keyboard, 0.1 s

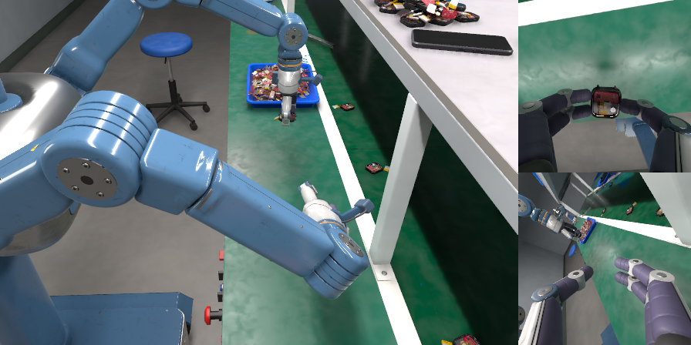R 115 511 564, 7 38 92, 59 73 -35, 30, tips 0 -25 145, 12 22 146, -12 22 146. L 75 546 943, 0 100 1, -14 1 -99, 33, tips 0 27 129, 12 -24 131, -12 -24 131. Camera 1448, 0 61 79, 100 0 0

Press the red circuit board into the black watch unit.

R> a1 r1 w13 i1 e1 j3 z4 L> r3 s15 e7 x15
